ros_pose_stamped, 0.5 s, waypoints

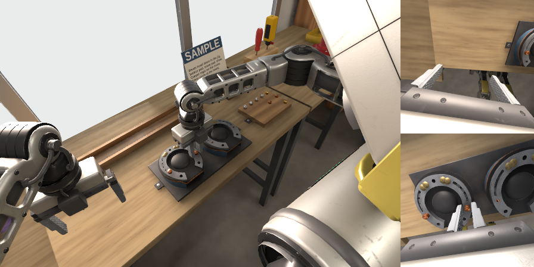R 440 46 67, 0 0 -100, 11 -99 0, 20. L 361 344 167, -1 0 -100, -3 -100 0, 110. Base. Camera 62 246 582, 60 -35 -72, -56 -83 -6
right_pose: {position: {x: 0.4399, y: 0.0459, z: 0.0671}, orientation: {x: 0.998, y: 0.057, z: 0.002, w: 0.000}}
right_gripper: {position: 0.0199}
left_pose: {position: {x: 0.3606, y: 0.3435, z: 0.1670}, orientation: {x: -1.000, y: 0.016, z: 0.003, w: 0.000}}
left_gripper: {position: 0.1100}
base: {forward: 0.0000, left: 0.0000, turn_left: 0.000}

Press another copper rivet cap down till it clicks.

right_pose: {position: {x: 0.4396, y: 0.0451, z: 0.0779}, orientation: {x: 0.998, y: 0.057, z: 0.002, w: 0.000}}
left_pose: {position: {x: 0.3608, y: 0.3434, z: 0.1673}, orientation: {x: -1.000, y: 0.016, z: 0.002, w: 0.000}}
base: {forward: -0.0001, left: 0.0000, turn_left: 0.000}
